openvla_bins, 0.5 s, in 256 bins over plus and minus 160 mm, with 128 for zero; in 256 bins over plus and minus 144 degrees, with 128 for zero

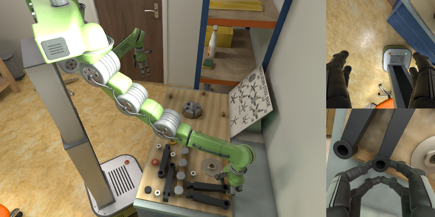R 302 357 963, 2 72 69, -28 -66 69, 25, tips 18 -21 145, 18 20 146, -18 5 141, -18 -5 141. L -151 -269 1473, 2 72 70, 48 60 -64, 126, tips 18 74 147, 18 -74 147, -18 -74 147, -18 74 147. Base. Camera 991, -2 -72 -70

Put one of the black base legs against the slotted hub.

136 115 140 128 128 128 22 128 121 132 128 137 134 128 137 133 128 119 133 128 128 128 128 128 128 255 128 128 128 128 128 128 128 128 128 128 128 128 128 128 128
